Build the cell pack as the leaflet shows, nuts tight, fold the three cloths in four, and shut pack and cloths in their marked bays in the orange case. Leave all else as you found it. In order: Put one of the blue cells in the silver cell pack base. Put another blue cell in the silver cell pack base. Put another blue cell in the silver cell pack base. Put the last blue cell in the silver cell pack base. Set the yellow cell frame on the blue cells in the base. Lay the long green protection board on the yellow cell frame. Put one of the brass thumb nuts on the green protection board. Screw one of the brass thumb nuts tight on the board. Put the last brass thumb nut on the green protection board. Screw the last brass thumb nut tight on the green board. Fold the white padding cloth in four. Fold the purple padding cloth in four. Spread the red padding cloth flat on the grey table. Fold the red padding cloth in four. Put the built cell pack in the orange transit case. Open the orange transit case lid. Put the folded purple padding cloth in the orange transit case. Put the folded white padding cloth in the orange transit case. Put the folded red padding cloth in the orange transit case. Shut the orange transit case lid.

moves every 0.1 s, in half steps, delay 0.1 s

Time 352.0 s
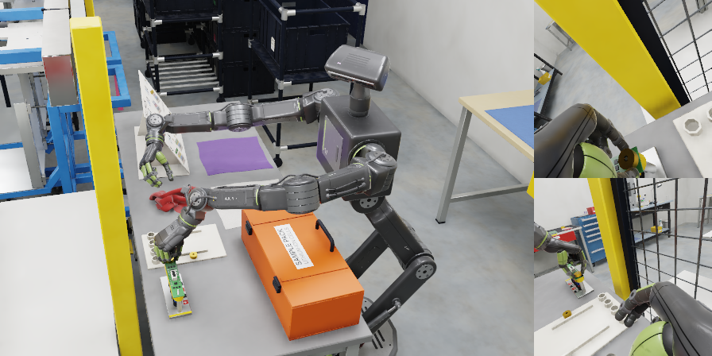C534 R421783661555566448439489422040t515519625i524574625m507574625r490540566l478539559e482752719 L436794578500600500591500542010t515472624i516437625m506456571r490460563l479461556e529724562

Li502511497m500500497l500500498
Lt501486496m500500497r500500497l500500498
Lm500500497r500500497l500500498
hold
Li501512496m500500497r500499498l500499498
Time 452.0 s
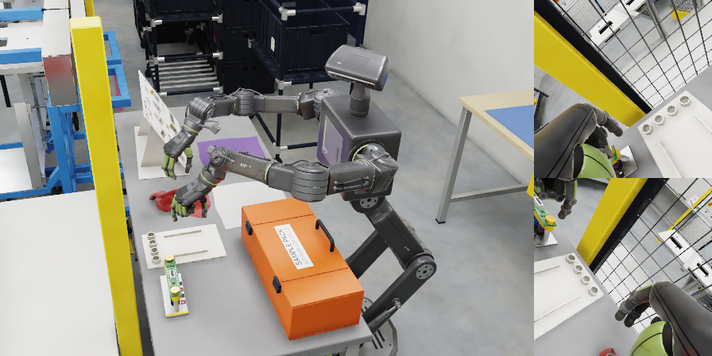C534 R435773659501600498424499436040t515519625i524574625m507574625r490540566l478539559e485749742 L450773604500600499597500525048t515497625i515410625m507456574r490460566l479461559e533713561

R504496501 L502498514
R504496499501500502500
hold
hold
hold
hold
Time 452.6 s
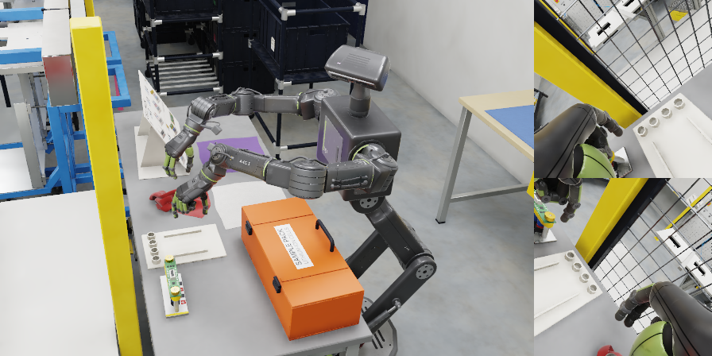C534 R436773659500600500423500436040t515519625i524574625m507574625r490540566l478539559e484748742 L450773606500600499597500525049t515497625i515410625m507456574r490460566l479461559e532713563

L504498499
hold
L502498499
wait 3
B497498500
B490494500
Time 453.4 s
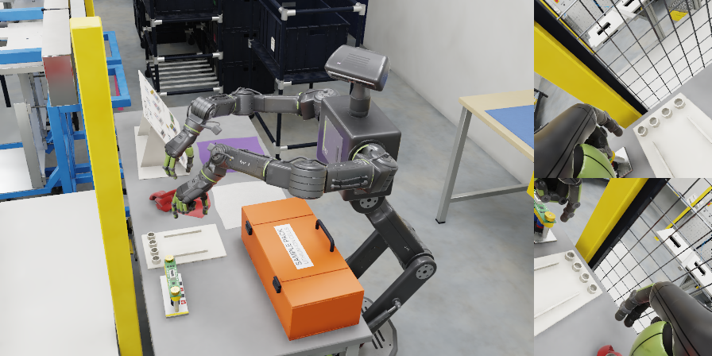C534 R436773659500600500423500436040t515519625i524574625m507574625r490540566l478539559e484748742 L450773606500600499597500525049t515497625i515410625m507456574r490460566l479461559e532713563

B480487500
B470480499
L509492510 B461475499
B453470499
B449467499
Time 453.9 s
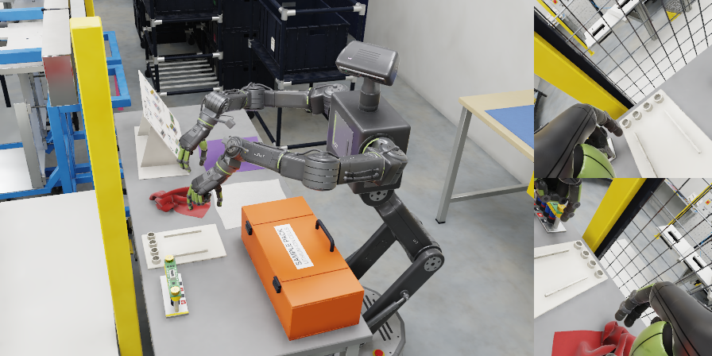C534 R448773673500600500423500436040t515519625i524574625m507574625r490540566l478539559e495748754 L462773620500600499597500525049t515497625i515410625m507456574r490460566l479461559e542712574

B448466499
B449467499
B451469499
B456471500
B463476500
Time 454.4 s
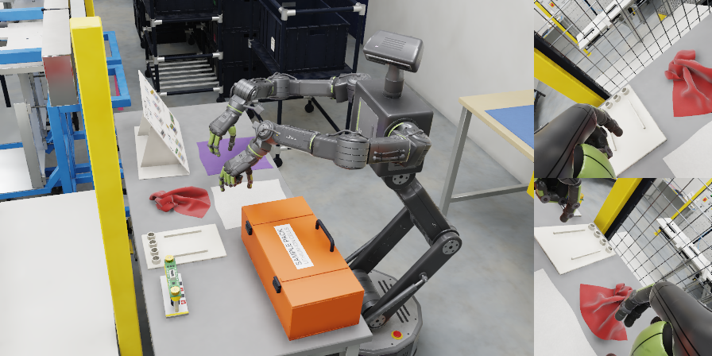C534 R471773699500600500423500436040t515519625i524574625m507574625r490540566l478539559e518748778 L484773645500600499597500525049t515497625i515410625m507456574r490460566l479461559e564713599

B472482499
B482488499
L498502492502500499500 B492495500
hold
hold
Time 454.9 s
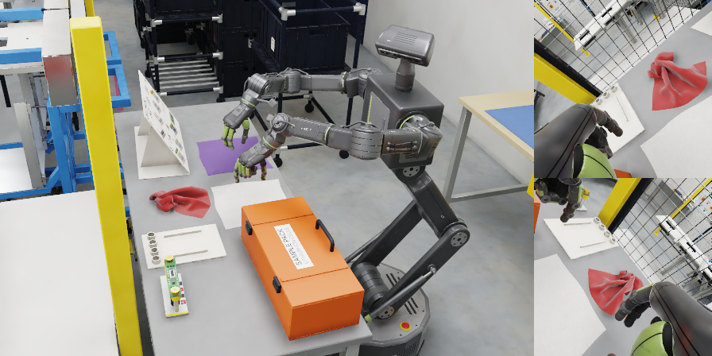C534 R480773709500600499423499437040t515519625i524574625m507574625r490540566l478539559e529748790 L493773655500600499597500525049t515497625i515410625m507456574r490460566l479461559e575713611

hold
hold
hold
hold
hold
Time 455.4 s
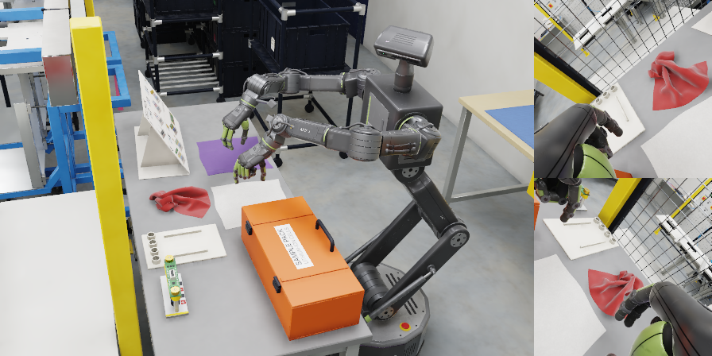C534 R480773708500600500423500437040t515519625i524574625m507574625r490540566l478539559e529748790 L493773655500600499597500525049t515497625i515410625m507456574r490460566l479461559e575713611

hold
hold
hold
Lt500501500i501497501m499501504
Lt500506500i504493501m499498520
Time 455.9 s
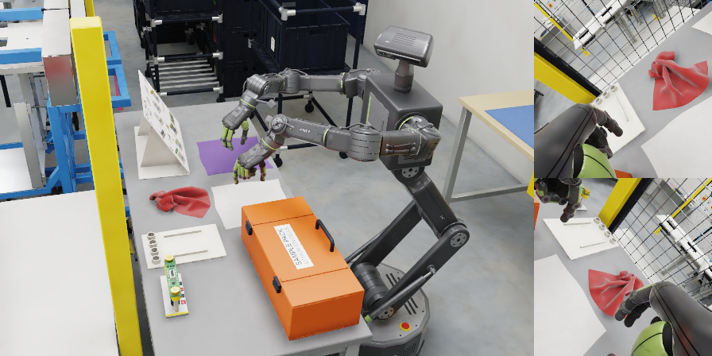C534 R479773708500600500423500436040t515519625i524574625m507574625r490540566l478539559e529748790 L493773655500600500597500525049t515497625i515410625m507456574r490460566l479461559e575713611

Lt500511499i506489500m498476542
Lt501513498i507488498m499453544
Li505492498m501442529
Li503496499m502464510
Lt500502500m501479501
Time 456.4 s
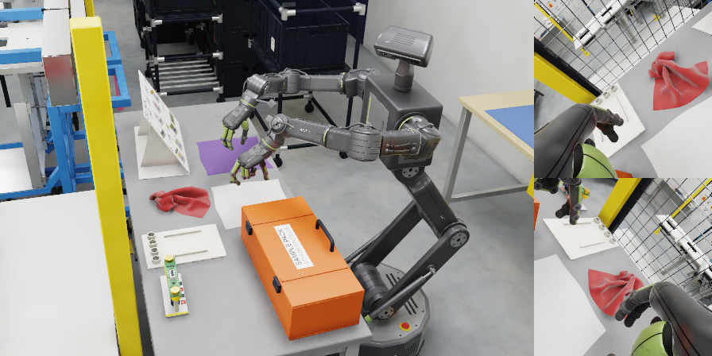C534 R479773708500600500423500437040t515519625i524574625m507574625r490540566l478539559e529748790 L493773655500600499597500525095t515511623i523395624m505406626r490460566l479461559e575713611

hold
hold
R500500500 L500500500t500499501i500501501m501500500
R499504498 L499504498500498500500t500496501i500504501m500504500
R497510497 L497510497t500489503i500505502m500506501r500500499
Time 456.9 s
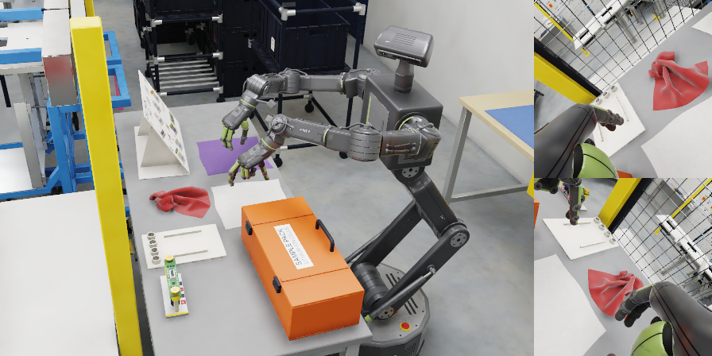C534 R479773708500600500423500437040t515519625i524574625m507574625r490540566l478539559e529748790 L493774655500600500597500525096t515512623i523395625m506394625r490460566l479461559e575713611

R493514496t500501500 L494514495498498501500t500495501i500504501m500504500r500500501
R490518495 L493516496498496499500t500495501i500504501r500500501
R490520495i500499500m500499500 L493516496t500486502i500509502m500507500r500500498l500499498
R488524495 L493516496498496501500t500498499i500503499m500504499r499500500l500500501
R488524493 L493514496m500504500l500500501
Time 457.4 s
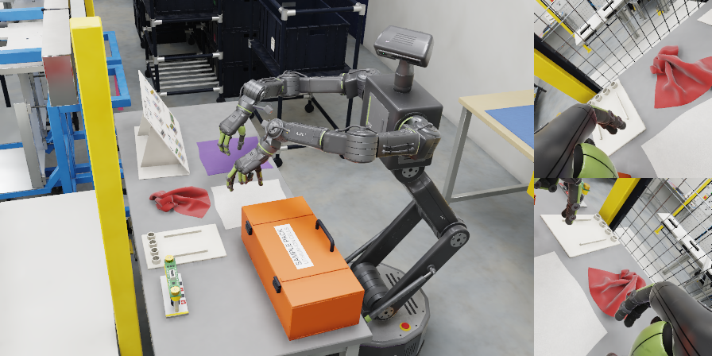C534 R476778707500600500423500437038t515520625i524574625m507574625r490540566l478539559e528750788 L490778653501600498596499528079t515498626i523404627m506402626r490460565l479461558e573715612

R487522491 L493514496498496501500t500505498i500499499m500503500r500500501
R488522493500502500500 L493516496t500499499i500504500m500505500
R488524493 L493516498498498501500t500495500m500505500
R489524493t500501500 L493514496498496499500t500495500m500505500
R489522493 L493514496t500495500i500503500m500505500
